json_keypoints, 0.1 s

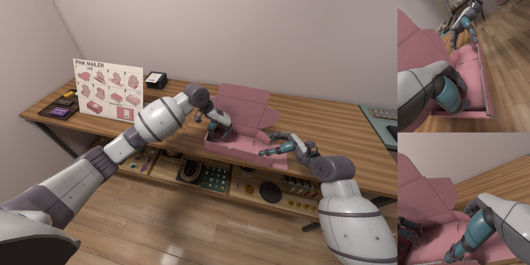R 655 -182 66, 20 76 -62, 94 -32 -9, 115, tips 34 -15 151, 30 120 154, 6 121 155. L 666 49 51, -2 5 -100, -32 95 5, 26, tips 22 -35 153, 29 -82 154, 6 -82 154. Base. Head 14 49. Camera 164 20 636, 64 16 -75, 25 -97 0
{"right": {"points": [630.6, -273.5, 140.2, 590.9, -160.2, 72.7, 718.2, -203.9, 59.9], "thumb": [33.5, -15.0, 151.3], "index": [29.8, 120.3, 154.3], "middle": [5.9, 120.8, 154.6]}, "left": {"points": [668.0, 43.0, 170.3, 658.4, 70.9, 51.7, 673.0, 27.1, 49.3], "thumb": [21.8, -35.1, 153.0], "index": [29.3, -81.7, 154.3], "middle": [5.7, -82.0, 154.5]}, "base": [0.0, 0.0, 0.000], "head": [0.250, 0.851]}

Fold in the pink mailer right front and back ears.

{"right": {"points": [657.1, -288.4, 149.7, 611.2, -197.3, 60.4, 735.2, -221.2, 61.5], "thumb": [21.2, -8.7, 153.6], "index": [29.8, 124.6, 154.5], "middle": [5.9, 110.4, 154.6]}, "left": {"points": [669.1, 43.4, 146.9, 659.6, 71.9, 28.4, 674.4, 27.2, 25.8], "thumb": [21.2, -33.3, 152.9], "index": [29.3, -81.6, 154.3], "middle": [5.9, -81.5, 155.0]}, "base": [0.0, -0.1, 0.000]}
